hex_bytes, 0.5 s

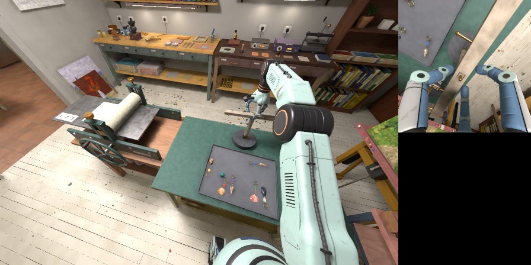R 318 520 572, 0 100 -5, 22 5 97, 49, tips 0 -33 147, 28 17 147, -28 17 146. Base. Camera 767, 0 77 64, 100 0 0

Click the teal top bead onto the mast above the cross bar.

8017FE6D981B7FB81DA7180080080080D8027FF800800800800800800
